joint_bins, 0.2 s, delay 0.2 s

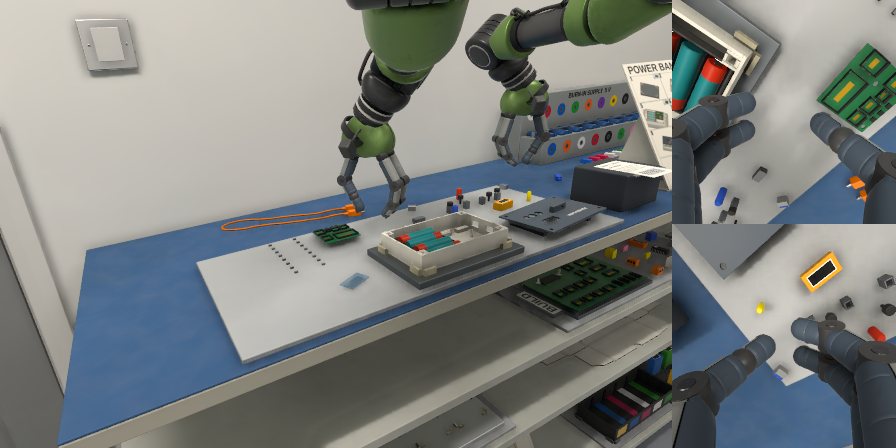R joints 8 8 76 -38 -98 -72, 477 -343 105, 0 0 -100, 44 90 0, 12, tips 0 -15 145, 12 14 146, -12 14 146. L joints -34 3 79 -36 -67 -106, 465 22 83, -2 -4 -100, 87 49 -4, 40, tips 0 28 145, 12 -29 147, -12 -29 147. Torso joints 841. Base. Camera -102 370 308, 84 -41 -36, -46 -89 -7

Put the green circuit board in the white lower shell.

128 128 128 128 128 128 24 128 128 128 128 128 128 128 128 128 137 133 116 144 147 95 85 128 128 128 128 128 128 128 128 128 128 128 128 128
